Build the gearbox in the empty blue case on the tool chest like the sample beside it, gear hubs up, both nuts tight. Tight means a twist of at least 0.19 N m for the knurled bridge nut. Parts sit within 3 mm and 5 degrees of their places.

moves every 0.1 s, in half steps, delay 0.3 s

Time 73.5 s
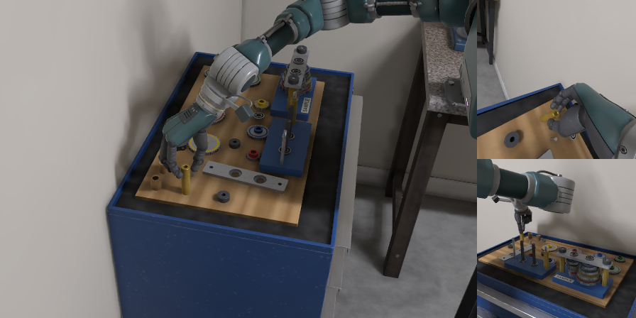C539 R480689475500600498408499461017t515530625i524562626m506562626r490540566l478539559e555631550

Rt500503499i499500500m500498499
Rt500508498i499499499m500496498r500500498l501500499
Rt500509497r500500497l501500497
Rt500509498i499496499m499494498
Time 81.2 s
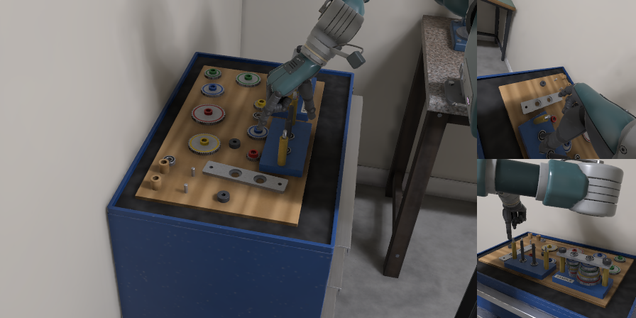C539 R531672496500600499408500462071t515488623i515605623m506543577r490540566l478539560e587622582

R472504532496498500500t500511496i500488490
R465506542494498500500t500509490i501489484
R461508547494496498500t501512484i501489487
R458508551494496498500t501509486i501490492
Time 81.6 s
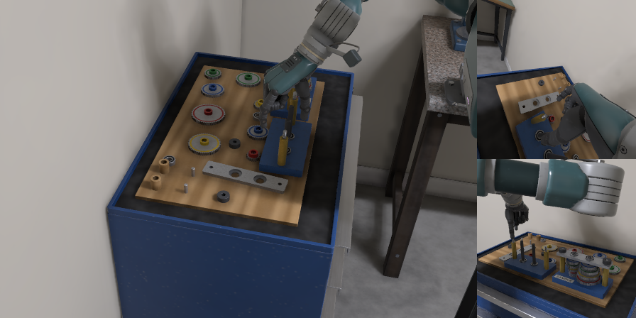C539 R529672498501600498408500461050t515501625i515589623m506543574r490540566l478539560e588622583

R456508553t501511490i501491498e519486511
R454508553496498500500t501510496i501495500
R454508551494496498500t499501500i500498499
R456508551494496498500t500507498i501491497m500500498r500500498l501500498
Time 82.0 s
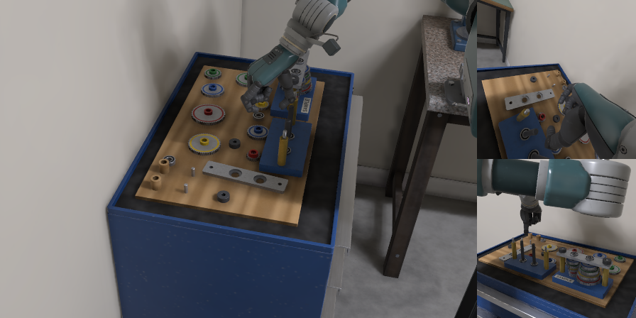C539 R521673508502600494409499459030t516515610i516575608m506543574r490540566l478539560e593621586

R456508553494496500500t500501500i500499500m500501500r501500500l501500500
R456512553494498500500m500500501r500500501
R456516551494498498500t500501501r500500501l500500501
R457518549496496498500
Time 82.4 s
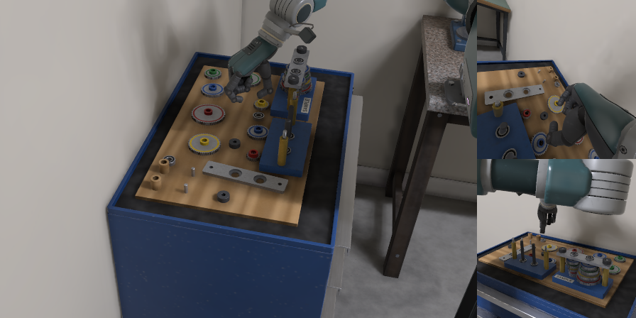C539 R511675520504599490410499457020t516521607i517569607m506543574r490540566l478539560e595619587

R457520549496496498500
R460526549496498498500
R463532548496498500500
R465538544496498500500
